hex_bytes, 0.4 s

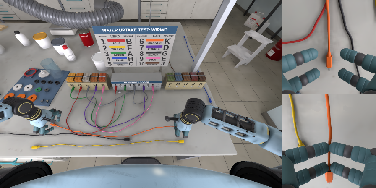R 200 600 183, 1 100 0, 7 0 100, 0, tips 19 -6 109, 19 8 109, -19 9 109, -19 -9 109. L -481 610 204, -1 100 0, -31 0 -95, 29, tips 19 23 109, 19 -23 109, -19 -22 109, -19 23 109. Base. Head 0 56. Camera 644, 0 83 56, 100 0 0

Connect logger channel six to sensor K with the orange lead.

7FC7FF800800800800FFF80080080080080080080080080080080080081D803803800800800BC7800800800800800800800800800800800800800800800800800
